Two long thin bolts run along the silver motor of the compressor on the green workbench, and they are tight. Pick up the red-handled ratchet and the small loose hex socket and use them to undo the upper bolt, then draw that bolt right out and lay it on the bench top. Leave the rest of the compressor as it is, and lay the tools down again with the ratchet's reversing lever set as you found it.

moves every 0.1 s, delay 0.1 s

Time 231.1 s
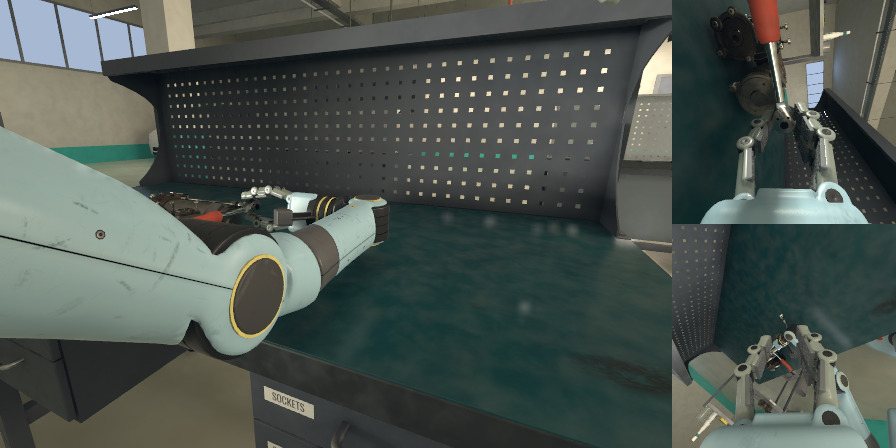C516 R578458359476587543519548414034e576455271 L464532402409500542504400509026e481527306 E526516

L499499500452500523500
L500499500449500524500
L500499500448500524500
L499499500449500524500
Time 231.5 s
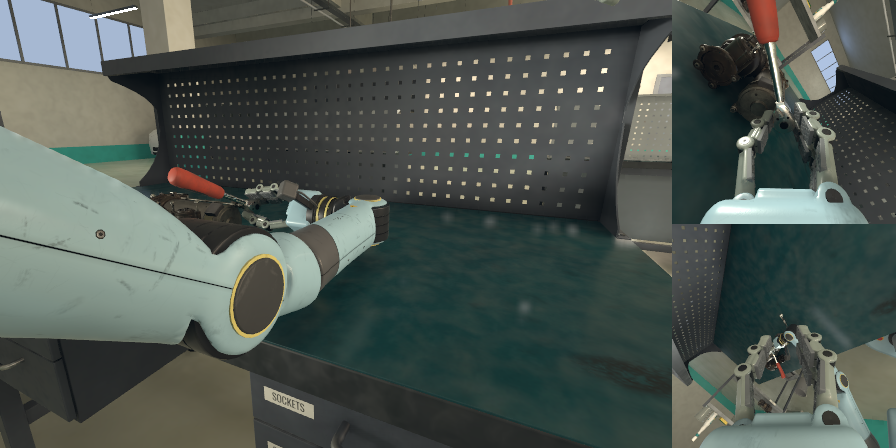C516 R578458359476587543519548414034e576455271 L464532402409500542532434568026e481527306 E526516

L499499500450500524500
L499499500450500524490
L500499500449500524500
L500499500449500524500
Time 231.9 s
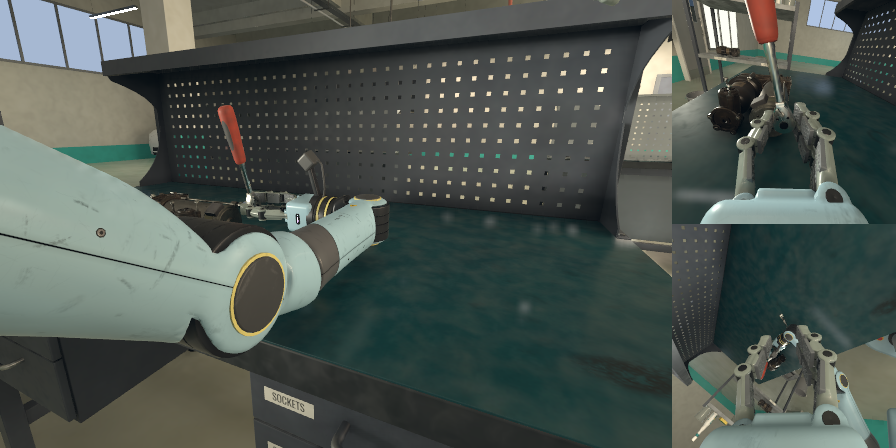C516 R578458359476587543519548414034e576455271 L464532402409500542542512590025e481527306 E526516

L500499500450500524500
L500499500450500524500
L500499500450500524500
L500499500457500520500
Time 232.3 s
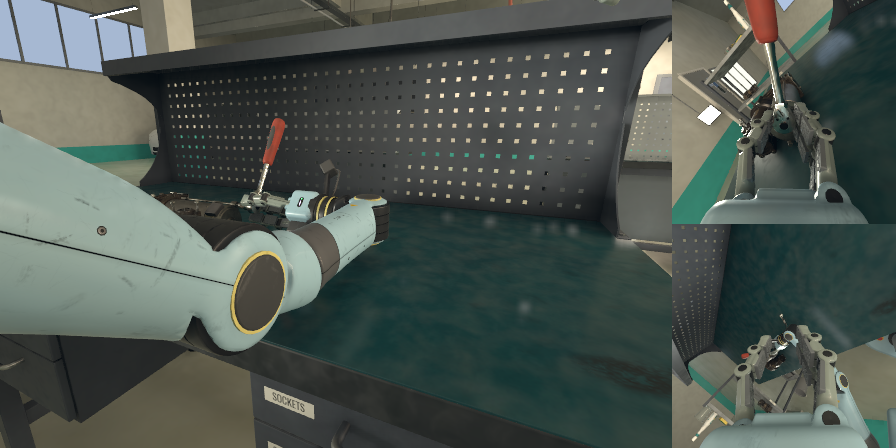C516 R578458359476587543519548414034e576455271 L464532402409500542524582552025e481526306 E526516

L499499500492500503500
L499499500530501485500
L500499500548500477500
L500499500551500476500
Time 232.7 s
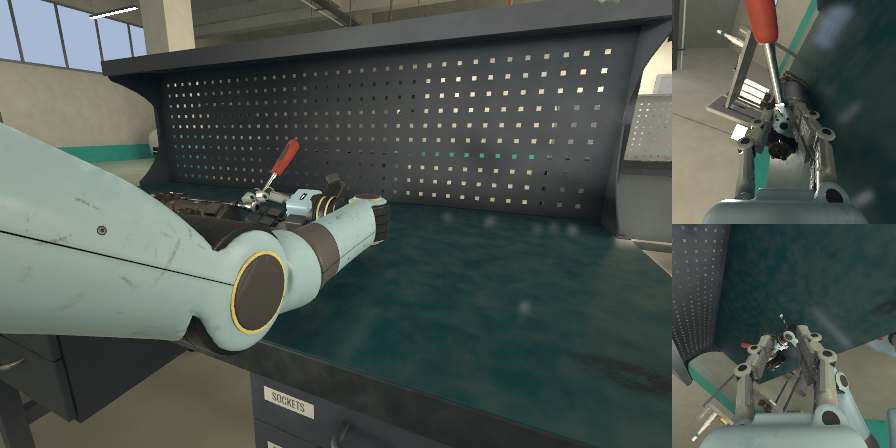C516 R578458359476587543519548414034e576455271 L464532402409500542526579555025e481526306 E526516

L500499500550500476500
L500498500550500476500
L499498500551500476500
L499498500551500476500
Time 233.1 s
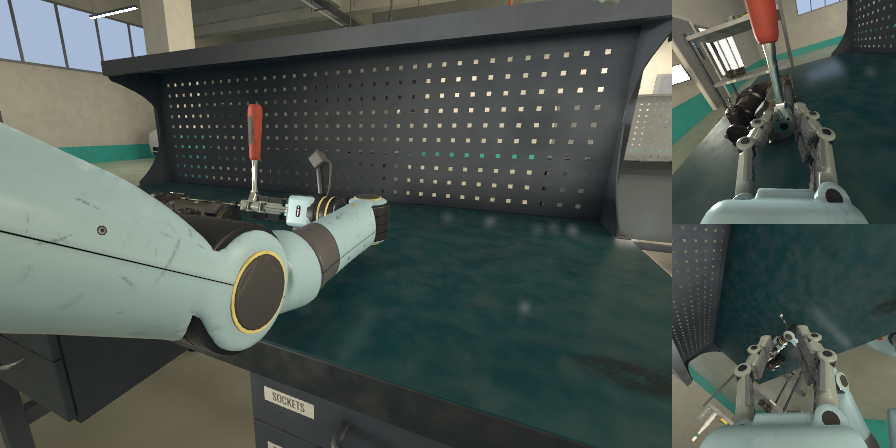C516 R578458359476587543519548414034e576455271 L464532402409500542542508591025e481526306 E526516

L499498500550500476500
L499498500550500476500
L499498500550500476500
L499498500550500476500
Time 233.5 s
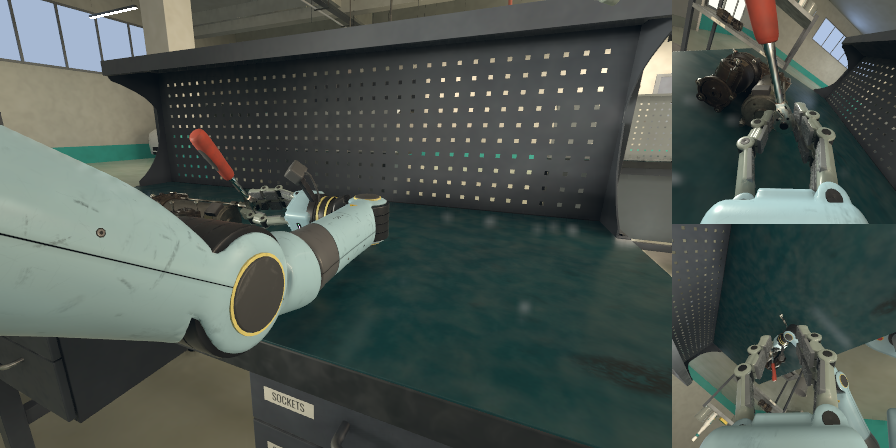C516 R578458359476587543519548414034e576455271 L464532402409501542530431566025e481527306 E526516

L499498500550500476500
L499498499547499478500
L499498499529499486500
L499498499510500495500
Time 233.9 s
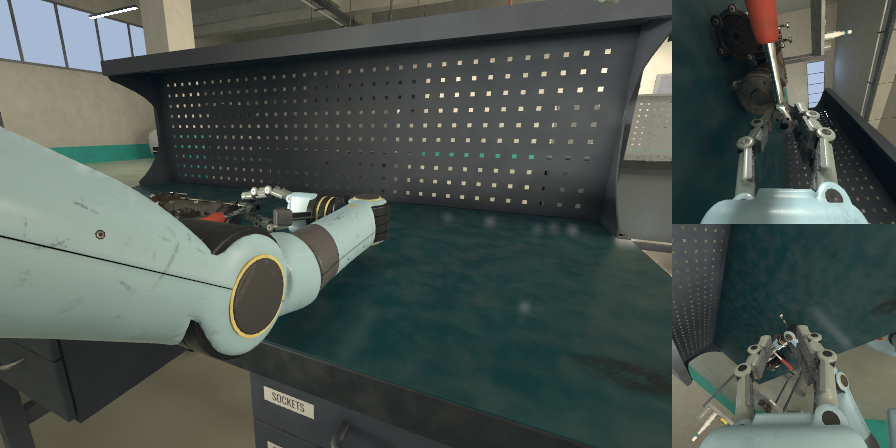C516 R578459359476587543519548414034e576455271 L464532402409500542501400504025e481527306 E526516

hold
hold
L499498499479499511500
L499498499458500521500
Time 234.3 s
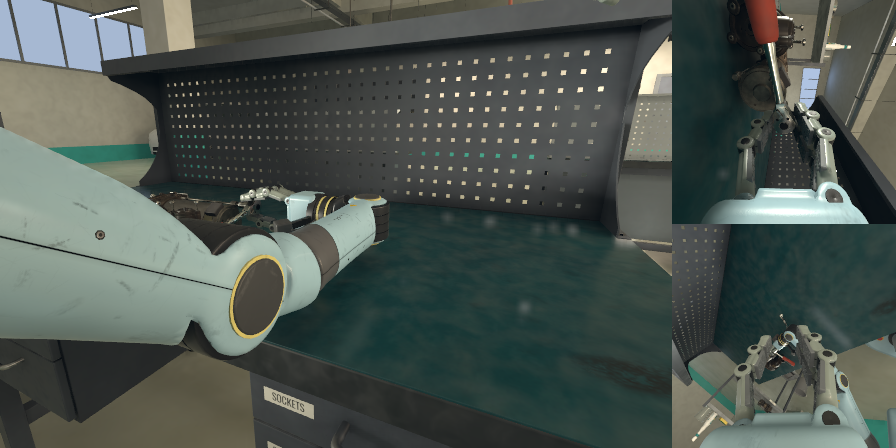C516 R578459359476587543519548414034e576455271 L464532402410500543501400503025e481527306 E526516

L499498499450500524500
L499498499450500525500
L499498499450501525500
L499498499450501525500
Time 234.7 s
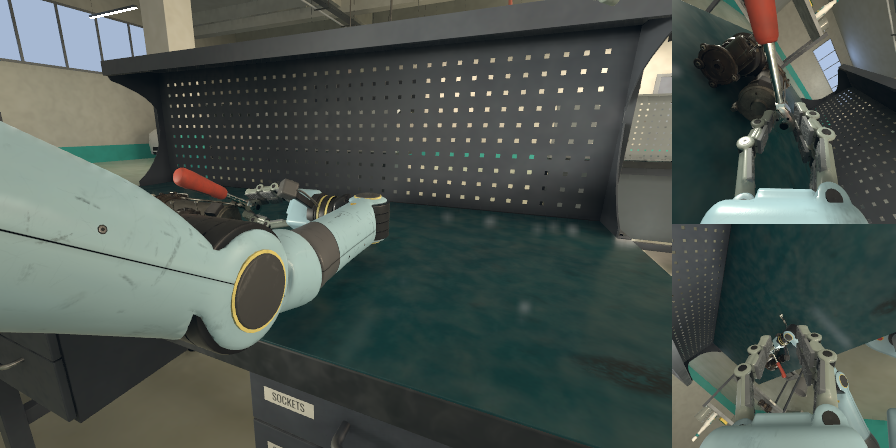C516 R578459359476587543519548414034e576455271 L464532402409501542531434569025e481526306 E526516

L499498499450501525500
L499498499449501525500
L499498499450501525500
L499498499450501525500
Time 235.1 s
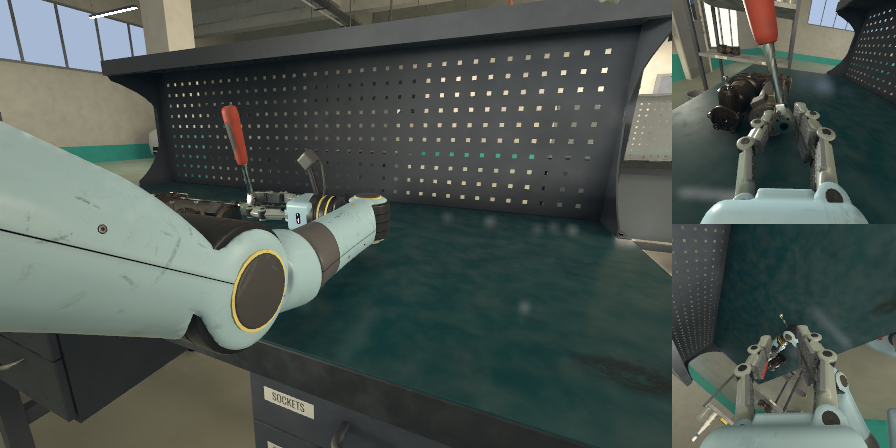C516 R578459359476587543519548414034e576455271 L464532402409501542541512590025e481526306 E526516

L499498499450501524500
L499498500450501524500
L500498500450501524500
L500498500457501521500
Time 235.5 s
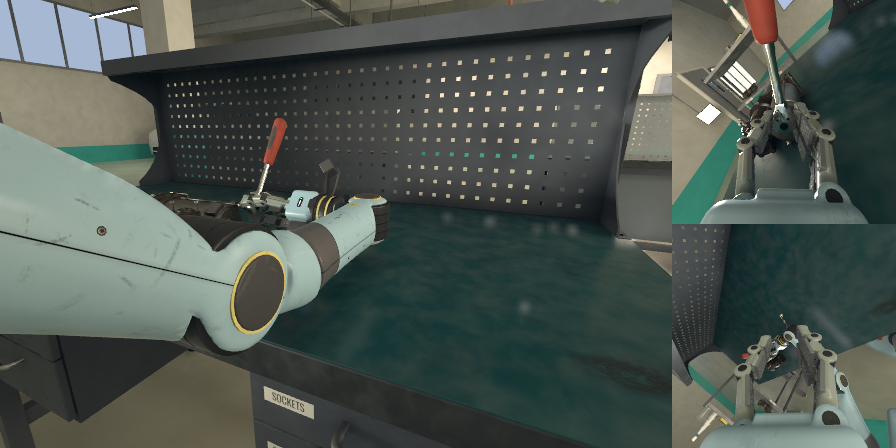C516 R578458359476587543519548414034e576455271 L464532402409500542524582552025e481526306 E526516

L500498499492501504500
L499498499529500486500
L499498499547500477500
L499498499551500476500
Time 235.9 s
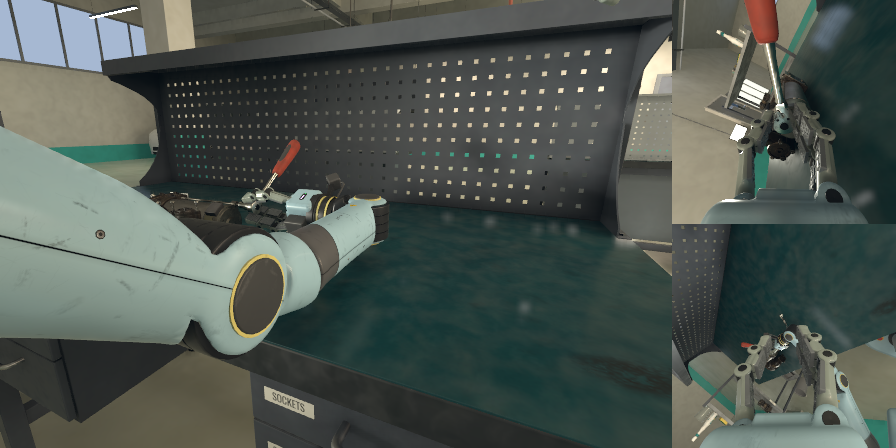C516 R578459359476587543519548414034e576455271 L464532402409500542526579555025e481527305 E526516

L499498499551499476500
L499498499550499476500
L499498499550500476500
L499498499551500476500
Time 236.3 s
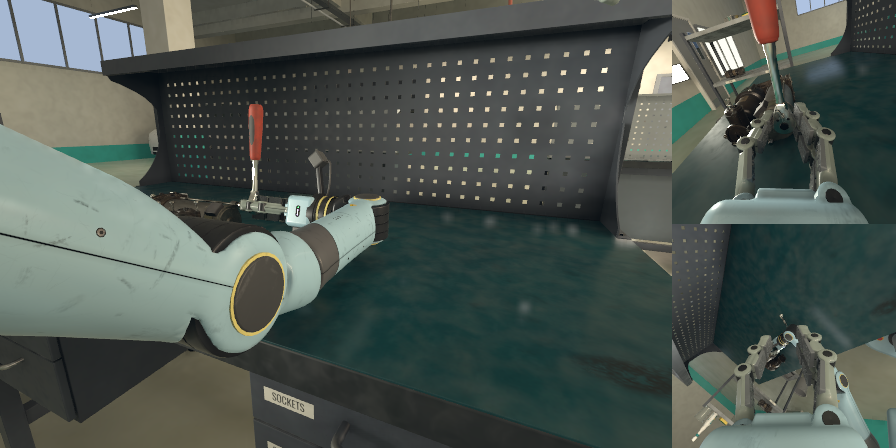C516 R578459359476587543519548414034e576455271 L464532402409500542542508590025e480527305 E526516

L499498499550499476500
L499498499550499476500
L499498499550499476500
L499498499550500476500
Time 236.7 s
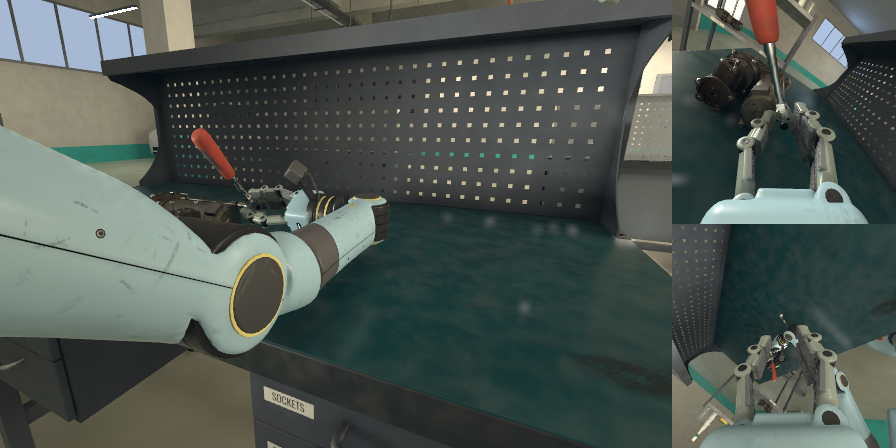C516 R578459359476587543519548414034e576455271 L464532402409500542531431566025e481527306 E526516

L499498499550499476500
L499499499543499479500
L499499499508500496500
L499499499470500514500
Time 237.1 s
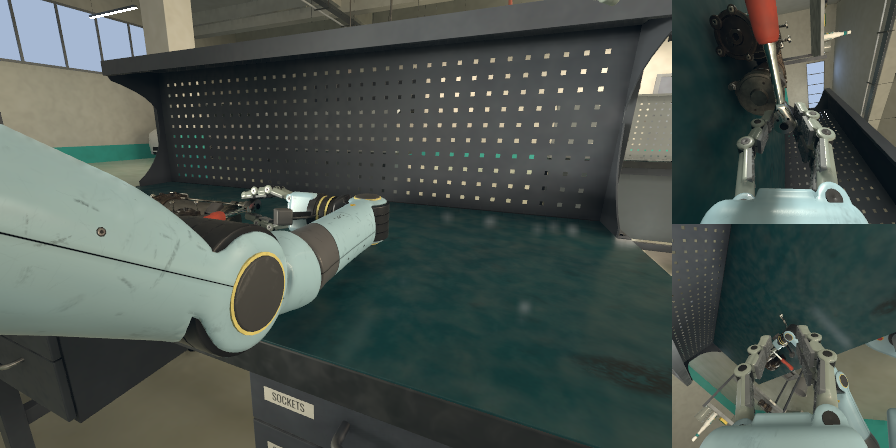C516 R578458359476587543519548414034e576455271 L464532402410500543504400509025e480527306 E526516

L499499499452500523500
L499499499449500525500
L499499499449500526500
L499499499449500526500
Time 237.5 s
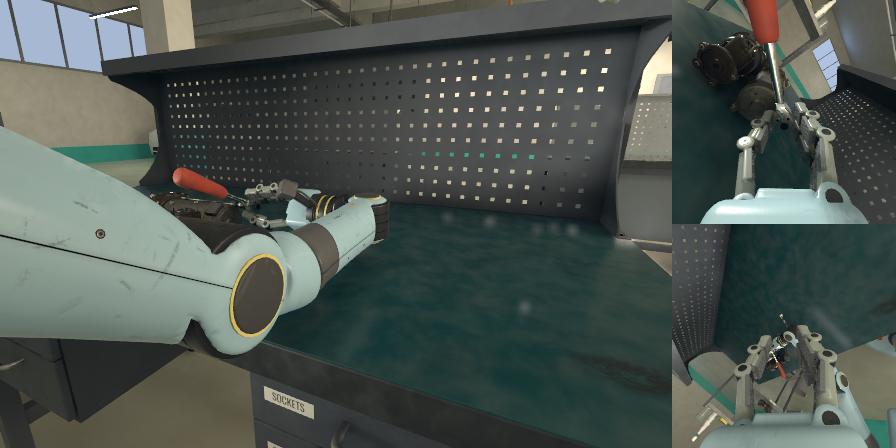C516 R578459359476587543519548414034e576455271 L464532402409501542531433568025e481526306 E526516

L499499499449500525500
L499499499448501525500
L499499499448501525500
L499499499449501525500
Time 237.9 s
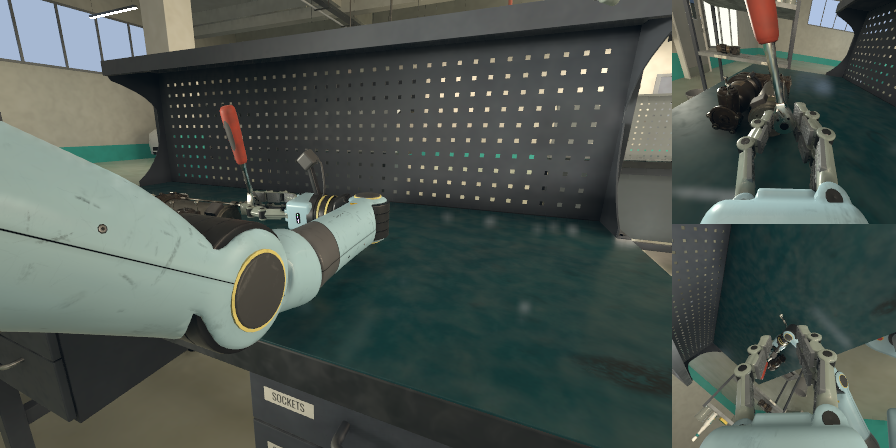C516 R578459359476587543519548414034e576455271 L464532402409501542542511590025e481526306 E526516

L499499499449500525500
L499499499449500525500
L499499499449501525500
L499499499456501522500
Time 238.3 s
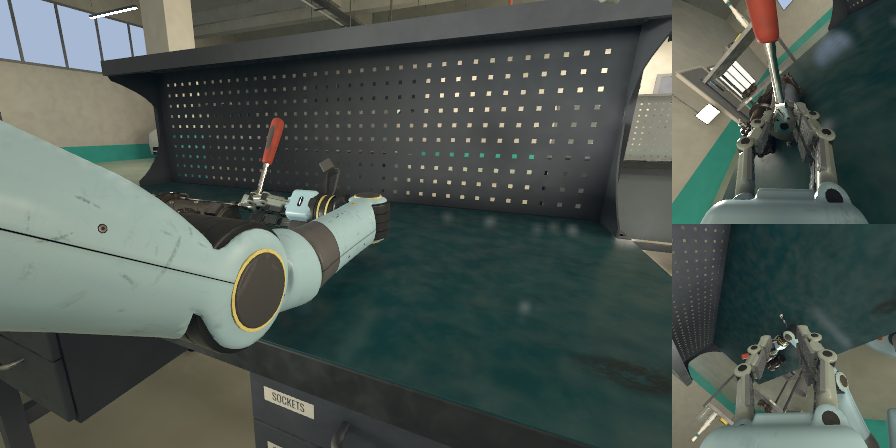C516 R578459359476587543519548414034e576455271 L464532402409501542525581553025e481527306 E526516

L499499499491500505500
L499499499529499487500
L499499499547499478500
L499499499550499477500
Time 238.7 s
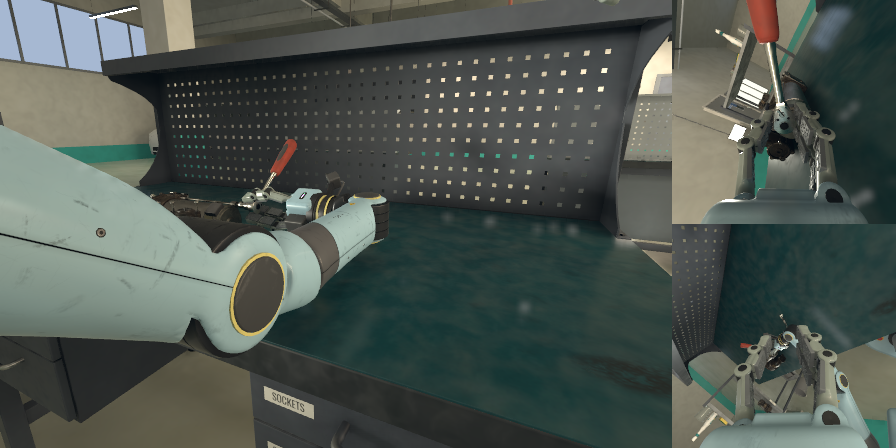C516 R578458359476587543519548414034e576455271 L464532402410501543527579555025e481527306 E526516

L499499499550499476500
L499499499550499476500
L499499499550499476500
L499500499550499476500
